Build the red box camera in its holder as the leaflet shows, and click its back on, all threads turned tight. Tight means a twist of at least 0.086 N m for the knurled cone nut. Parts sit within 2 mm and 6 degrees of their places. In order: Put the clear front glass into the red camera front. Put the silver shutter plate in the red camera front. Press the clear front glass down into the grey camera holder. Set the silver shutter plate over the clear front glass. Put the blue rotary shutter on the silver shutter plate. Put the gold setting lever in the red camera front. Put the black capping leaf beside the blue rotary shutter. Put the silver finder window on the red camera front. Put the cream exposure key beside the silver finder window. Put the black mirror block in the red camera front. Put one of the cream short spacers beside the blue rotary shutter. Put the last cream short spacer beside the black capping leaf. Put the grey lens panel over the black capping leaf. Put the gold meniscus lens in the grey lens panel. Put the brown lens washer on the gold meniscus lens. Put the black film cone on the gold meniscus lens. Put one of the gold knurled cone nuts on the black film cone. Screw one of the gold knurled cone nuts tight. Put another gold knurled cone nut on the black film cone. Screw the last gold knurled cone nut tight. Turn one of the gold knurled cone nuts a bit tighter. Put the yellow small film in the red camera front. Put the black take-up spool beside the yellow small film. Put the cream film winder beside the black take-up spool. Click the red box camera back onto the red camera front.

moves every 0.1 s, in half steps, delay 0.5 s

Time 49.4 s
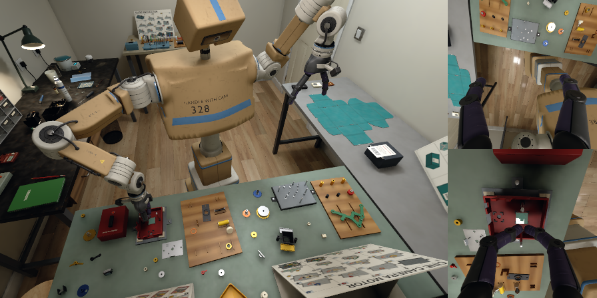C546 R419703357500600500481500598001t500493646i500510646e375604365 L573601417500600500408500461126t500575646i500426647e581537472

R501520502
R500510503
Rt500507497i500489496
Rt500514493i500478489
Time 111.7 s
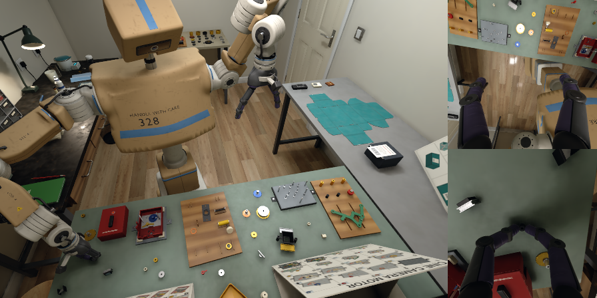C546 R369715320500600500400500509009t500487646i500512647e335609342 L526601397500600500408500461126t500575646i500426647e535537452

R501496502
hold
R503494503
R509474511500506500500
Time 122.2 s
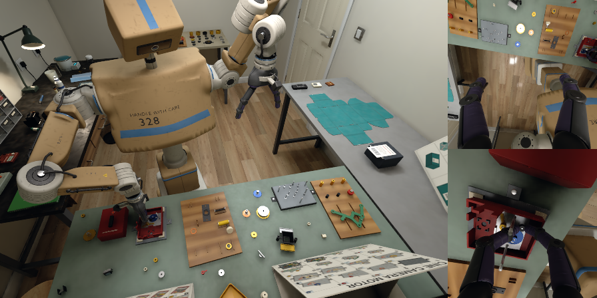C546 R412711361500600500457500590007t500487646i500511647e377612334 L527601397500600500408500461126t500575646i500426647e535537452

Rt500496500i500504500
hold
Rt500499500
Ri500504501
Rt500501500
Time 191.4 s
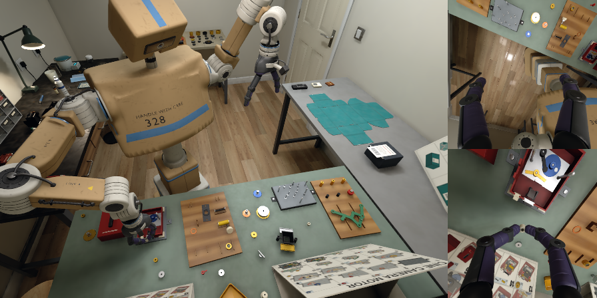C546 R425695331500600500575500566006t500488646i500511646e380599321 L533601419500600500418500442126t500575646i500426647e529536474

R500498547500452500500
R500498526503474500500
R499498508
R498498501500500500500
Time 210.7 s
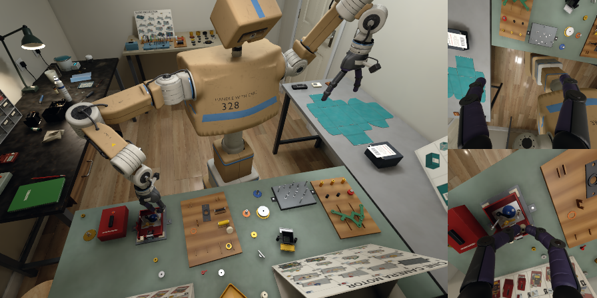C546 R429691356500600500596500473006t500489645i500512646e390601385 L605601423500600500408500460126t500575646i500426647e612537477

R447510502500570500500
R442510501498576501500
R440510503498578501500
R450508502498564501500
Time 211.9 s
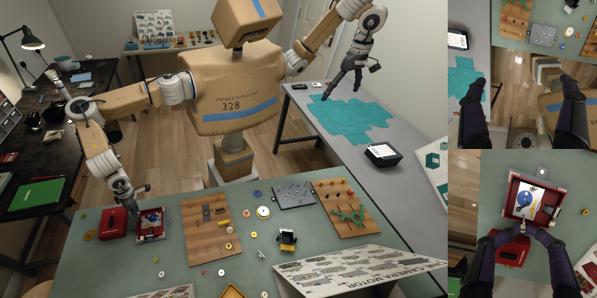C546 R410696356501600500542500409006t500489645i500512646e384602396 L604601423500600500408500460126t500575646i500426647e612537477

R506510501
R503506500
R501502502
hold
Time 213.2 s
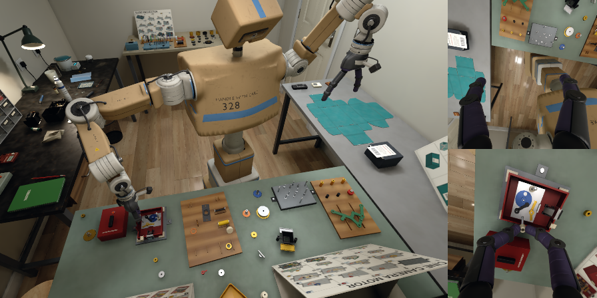C546 R410699355500600500542500409006t500489645i500512646e384603394 L604601423500600500408500460126t500575646i500426647e612537477

hold
hold
R501510502
R501524502
R501532502
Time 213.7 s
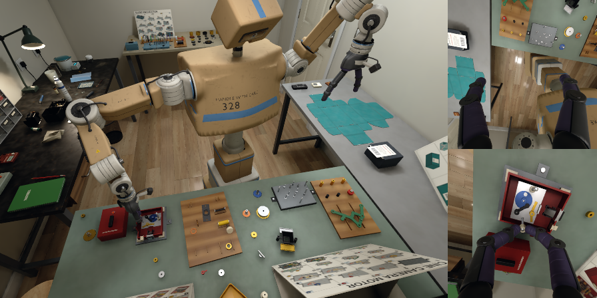C546 R410701355500600500542500409006t500489645i500512646e385603394 L604601423500600500408500460126t500575646i500426647e612537477

R501530504
R501528504
R501522502
R500510503
hold
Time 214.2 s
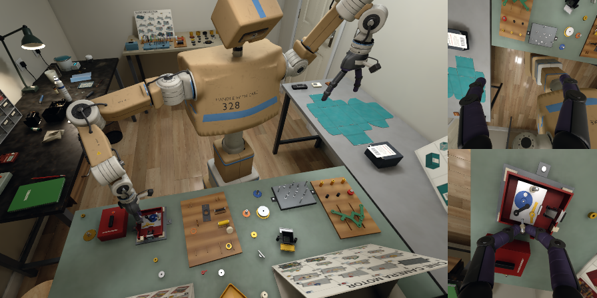C546 R410704355500600500542500409006t500489645i500512646e385604392 L604601423500600500408500460126t500575646i500426647e612537477

R500498503
hold
hold
hold
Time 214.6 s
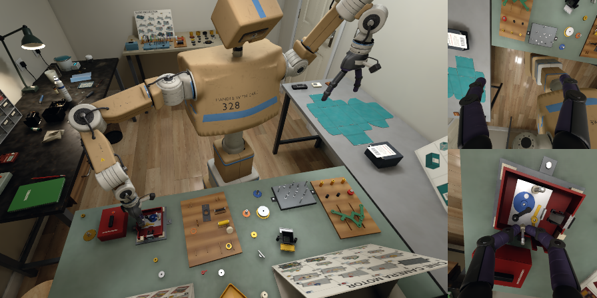C546 R410710355500600500542500409006t500489645i500512646e387605390 L604601423500600500408500460126t500575646i500426647e612537477

Rt500505498i500492497
Rt500501500i500499500
Rt500498500i500502500
Rt500496500i500504500
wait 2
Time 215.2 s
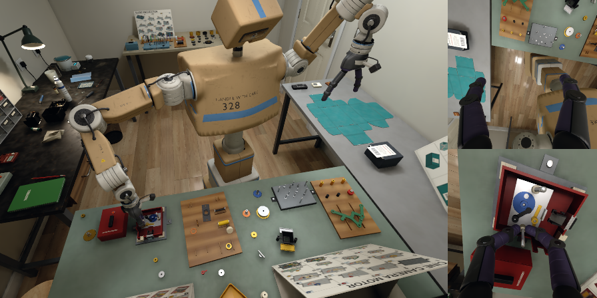C546 R410711355500600500542500409006t500489645i500512646e387605390 L604601423500600500408500460126t500575646i500426647e612537477

Rt500498500
hold
Rt500498500
hold
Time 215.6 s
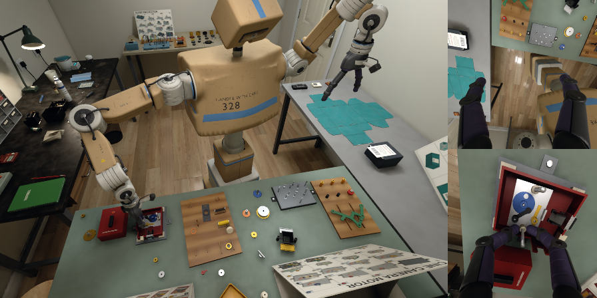C546 R410711355500600500542500409012t500487645i500515647e387605390 L604601423500600500408500460126t500575646i500426647e612537477

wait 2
Rt500498501
R500488503
R501476502
R501456502
R501436502
R503428503
R503438503
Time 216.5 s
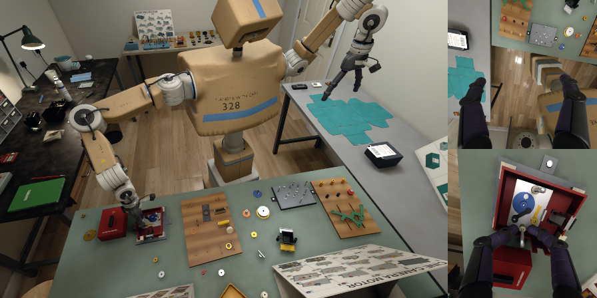C546 R410711355500600500542500409015t500485645i500516647e387605390 L604601423500600500408500460126t500575646i500426647e612537477

R501456502
R501478502
hold
hold
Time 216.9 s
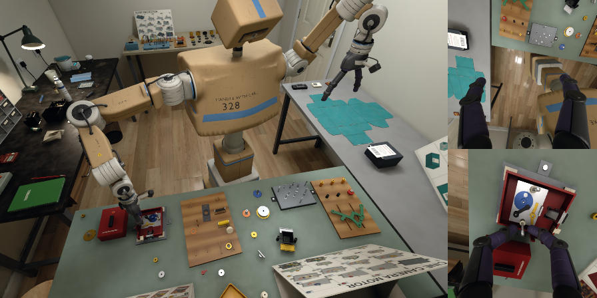C546 R410703355500600499542499409017t500483646i500516647e385603393 L604601423500600500408500460126t500575646i500426647e612537477

hold
R520498509500488500500t500496500i500504500
R545498514500476500500
R573498520500460500500
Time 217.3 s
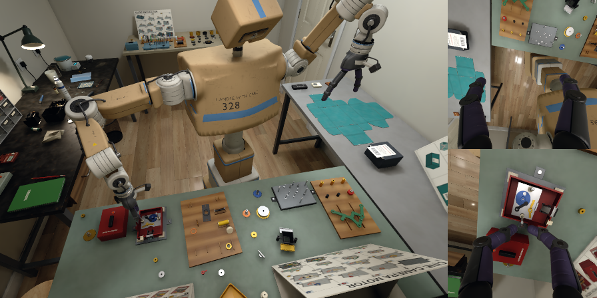C546 R410694355500600499542499409017t500483646i500516647e383602396 L604601423500600500408500460126t500575646i500426647e612537477

R596498525500448500500
R609500529500440500500e543498436
R614500528502438499500e558494426
R611498528502438499500
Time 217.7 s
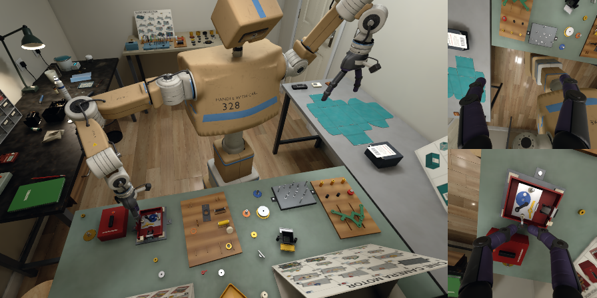C546 R412694356500600500545500411018t500482646i500517647e384602395 L604601423500600500408500460126t500575646i500426647e612537477

R614500531500438500500
R616500531500438500500
R614504531502438499500
R609514529502440499500e611512443
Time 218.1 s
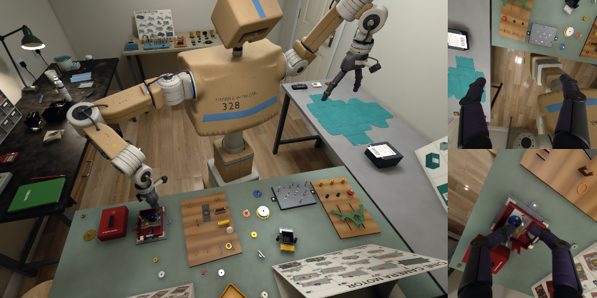C546 R430694360500600500574500432024t500479646i500520647e390602386 L604601423500600500408500460126t500575646i500426647e612536477

R596524525502448499500e605516458
R572526521500460500500
R548522515499474498500
R522512508500486497500 L498498504
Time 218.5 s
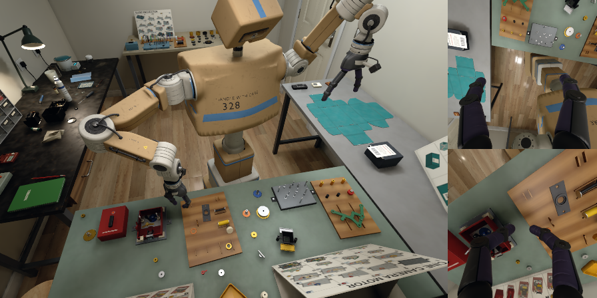C546 R454695366499600500596501471024t500479646i500520647e407603370 L604601423500600500408500460126t500575646i500426647e612536477

hold
hold
hold
hold
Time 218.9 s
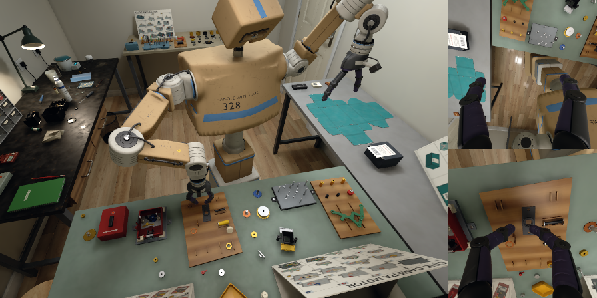C546 R474700370499600500600501510024t500479646i500520647e429606360 L605601423500600500408500460126t500575646i500426647e612536478

hold
hold
hold
R498498501
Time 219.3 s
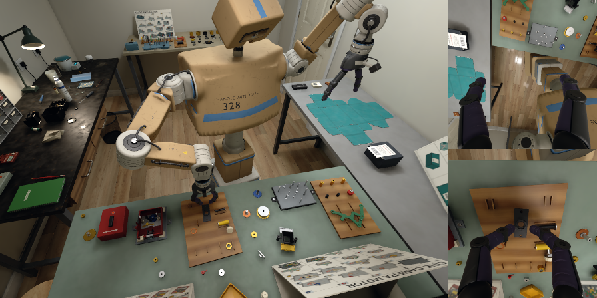C546 R477702371500600501599500516024t500479646i500520647e432608359 L605601423500600500408500460126t500575646i500426647e612537478

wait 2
R497516503
R497534503
R498542501
R498542501
R498534501
R498524501
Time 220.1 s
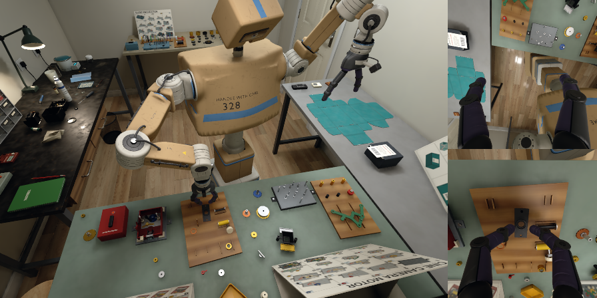C546 R477702371500600501599500516024t500479646i500520647e431608359 L605601423500600500408500460126t500575646i500426647e612537478

R500512503
hold
hold
hold
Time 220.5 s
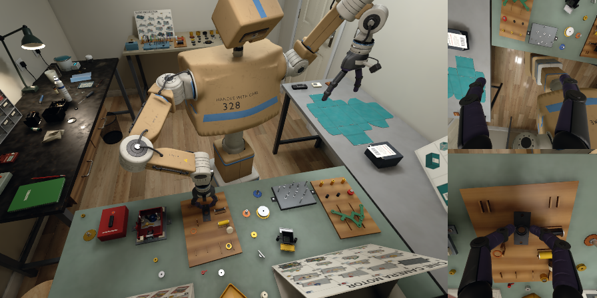C546 R477710371500600501599500516024t500479646i500520647e432614360 L605601423500600500408500460126t500575646i500426647e612537478

Rt500505500i500495500
hold
Rt500505500
Rt500506500i500494500
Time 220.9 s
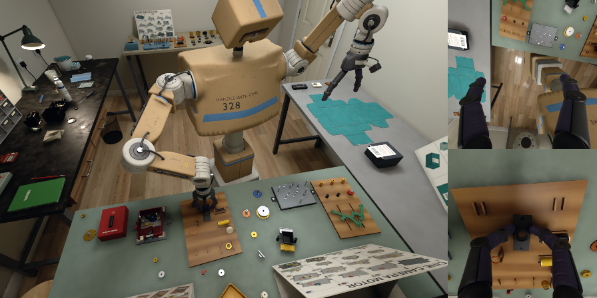C546 R477714371500600501599500516024t500479646i500520646e432616361 L605601423500600500408500460126t500575646i500426647e612537478

R498500501t500505500i500494500
Rt500500499i500494500
Rt500505498i500493497
Rt500511495i500484493
Rt500518493i500477489
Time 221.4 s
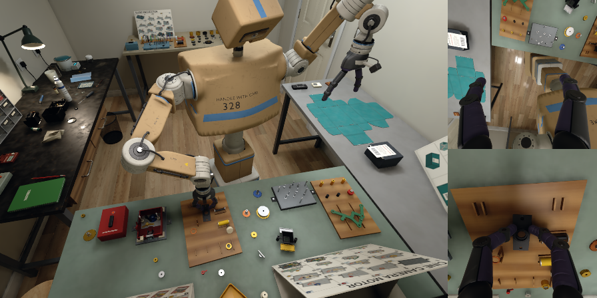C546 R477713371500600501599500516018t500483646i500518647e432616361 L605601423500600500408500460126t500575646i500426647e612537478

Rt500518492i500475488
hold
Rt500518492
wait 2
R498496501
R498488501
R498474501
R498464501
R500464503
R500468503
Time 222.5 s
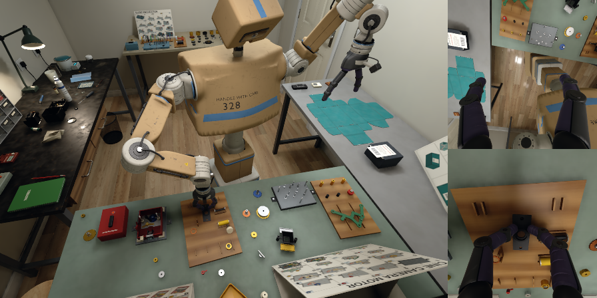C546 R477713371500600501599500516016t500483646i500516647e432616361 L605601423500600500408500460126t500575646i500426647e612537478

R500478500
hold
hold
R500498503
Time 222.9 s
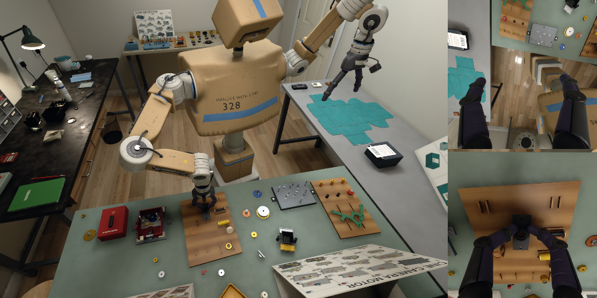C546 R477709371500600500599499516016t500483646i500516647e431613360 L605601423500600500408500460126t500575646i500426647e612537478

R497494503500502500500
R487476500500512500500e490480500
R472458494498524501500
R443450487498548501500
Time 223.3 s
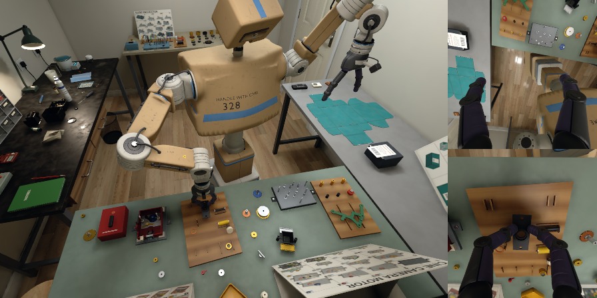C546 R477705371500600501599500516016t500483646i500516647e431611360 L605601423500600500408500460126t500575646i500426647e612537478

R414456480500568500500e407464532
R396472477500582500500e395466545
R390490477500588500500e399484557
R392498475500588500500e407494563
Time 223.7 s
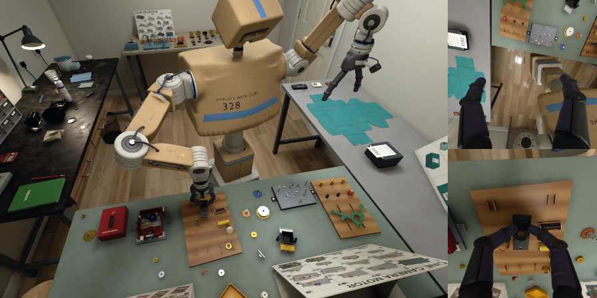C546 R475702371500600500600500510016t500483646i500516647e430609360 L605601423500600500408500460126t500575646i500426647e612537478

R393498474498588501500
R394498476500588503500
R397498476500584503500
R417498481498568501500
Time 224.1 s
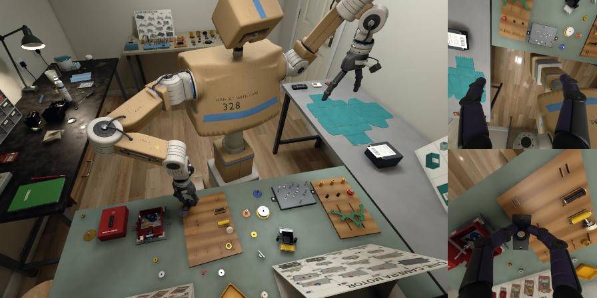C546 R457695366500600500592500460016t500483646i500516647e412602366 L604601423500600500408500460126t500575646i500426647e612537478

R437498487498552501500
R466496494498528501500
R490496500
hold
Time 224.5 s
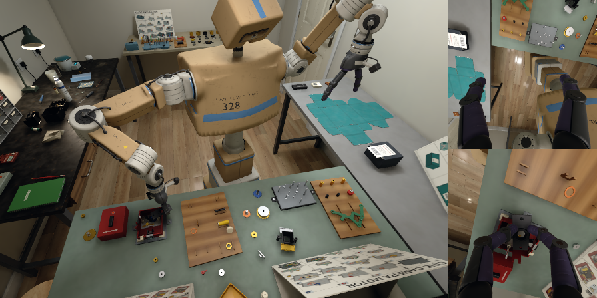C546 R434695360500600500549500413016t500483646i500516647e394601381 L604601423500600500408500460126t500575646i500426647e612537478

hold
hold
hold
hold
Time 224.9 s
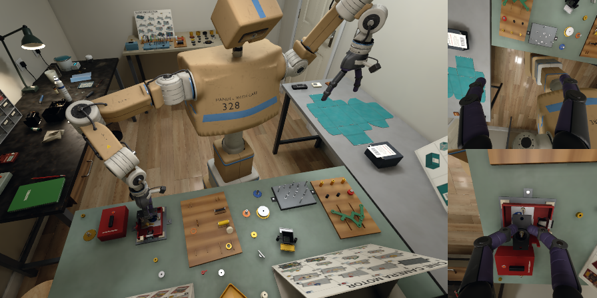C546 R422695358500600500519500402016t500483646i500516647e387602389 L604601423500600500408500460126t500575646i500426647e612537477

R503496503
hold
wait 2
R503504500
R502512499
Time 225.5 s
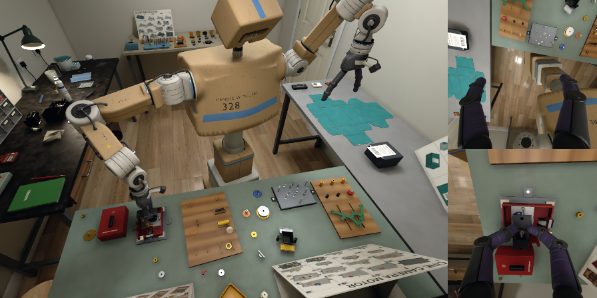C546 R422695358500600500519500402016t500483646i500516647e387602389 L604601423500600500408500460126t500575646i500426647e612537477

R500512500
R501508502502498499500
hold
R500498503500500500500
hold
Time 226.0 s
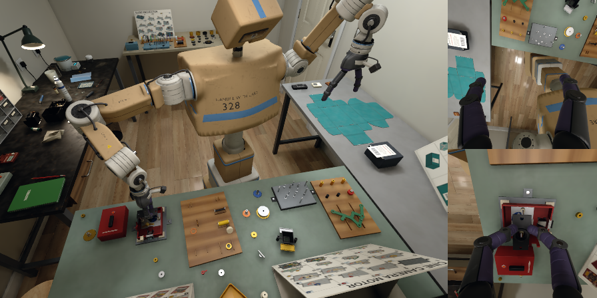C546 R423696358500600500519500402016t500483646i500516647e388602389 L604601423500600500408500460126t500575646i500426647e612537477

hold
R503502503
R503508503
R500510503
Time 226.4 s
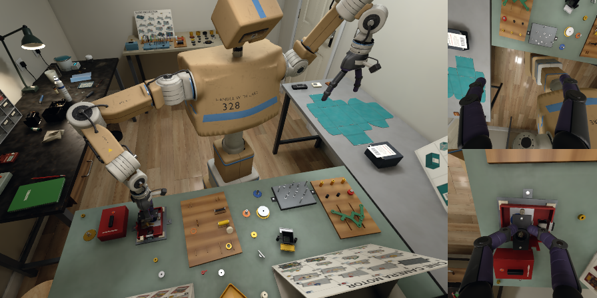C546 R423698357500600501520501402016t500483646i500516647e388602388 L604601423500600500408500460126t500575646i500426647e612537477

R500508503
hold
hold
hold
R501510502
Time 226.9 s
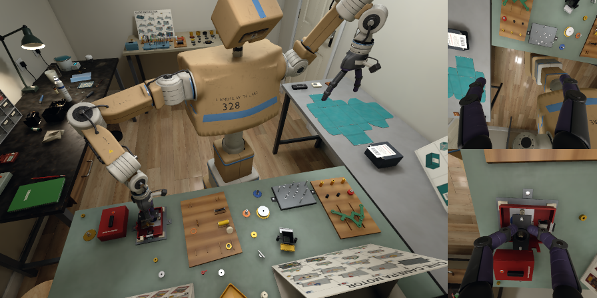C546 R423700357500600501520501402016t500483646i500516647e389603388 L604601423500600500408500460126t500575646i500426647e612537477

R501524502
R500528503
R501526504
R501520504
R500510503
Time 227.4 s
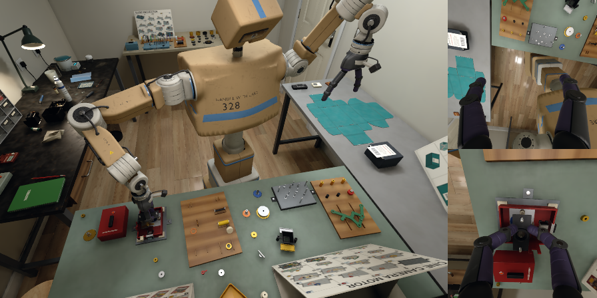C546 R423701357500600501520501402016t500483646i500516647e389603387 L604601423500600500408500460126t500575646i500426647e612537477

R501502502
hold
hold
hold
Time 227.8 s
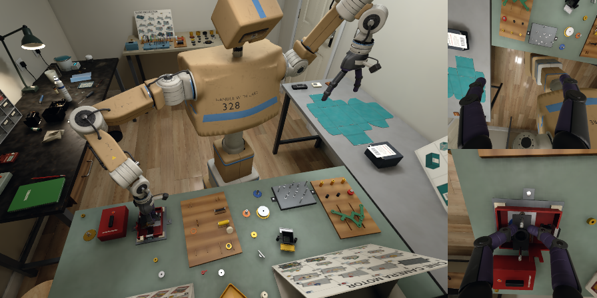C546 R423707357500600501520501402016t500483646i500516647e390605385 L604601423500600500408500460126t500575646i500426647e612537477

Rt500516493i500477489
Rt500509496i500487494
Rt500500499i500499498
Rt500497500i500503500
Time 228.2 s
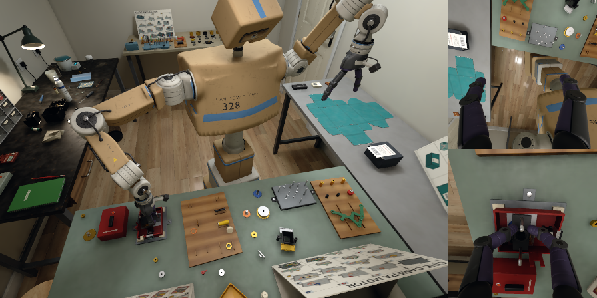C546 R423708357500600500520500402016t500483646i500516647e391605385 L604601423500600500408500460126t500575646i500426647e612537477

Rt500496500i500504500
hold
Rt500497500i500504500
Ri500501500
hold
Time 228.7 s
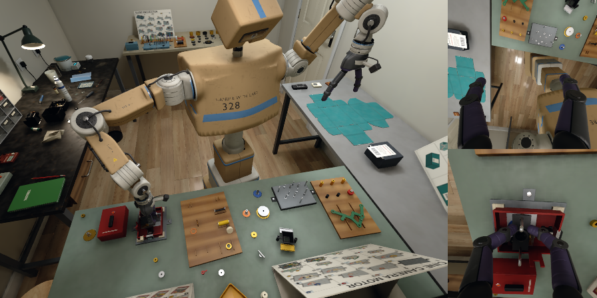C546 R423709357500600501520501402017t500483646i500516646e391605385 L604601423500600500408500460126t500575646i500426647e612537477

Rt500503499i500496499
Rt500508498i500489497
Rt500503499i500496499
R500490503t500504499i500494498
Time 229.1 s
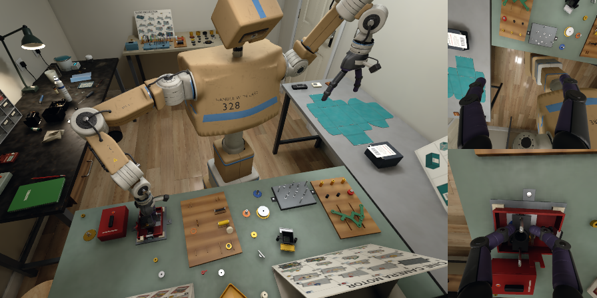C546 R423709357500600501520501402025t500479646i500520646e391605385 L604601423500600500408500460126t500575646i500426647e612537477

R500480503t500504499i500493498
R501462502
R503444503t500502500i500496499
R503440503t500501500i500498500
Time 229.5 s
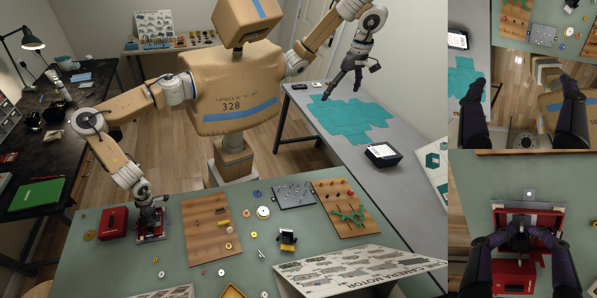C546 R423709357500600501520501402017t500482645i500516645e391605385 L604601423500600500408500460126t500575646i500426647e612537477

R500446503i500499500
R500462503t500500499i500501500
Rt500499500
hold
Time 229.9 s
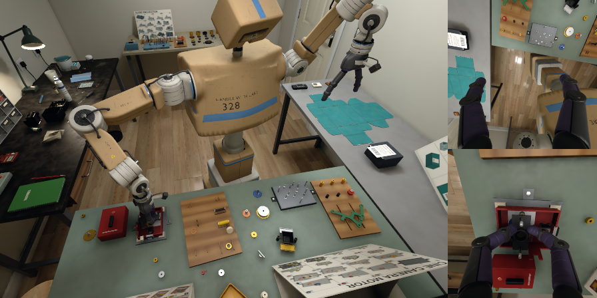C546 R423703357500600500520500402017t500482645i500516646e390604386 L604601423500600500408500460126t500575646i500426647e612537477

Rt500498501i500503501
hold
R493498501501500494500t500496501i500505501
R477502498503500487500t500497500
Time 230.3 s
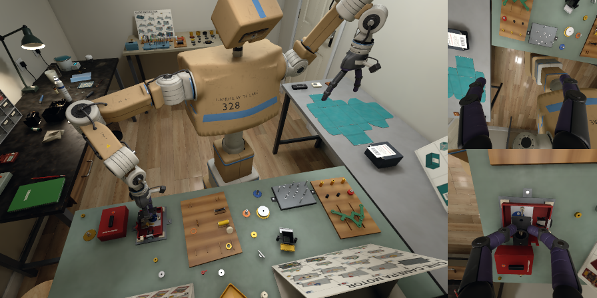C546 R423694357500600500520500402018t500482645i500516646e387602389 L604601423500600500408500460126t500575646i500426647e612537477

R462508495503500479500
R454510494504500473500
R459514495502500477500
R477520498500500484500
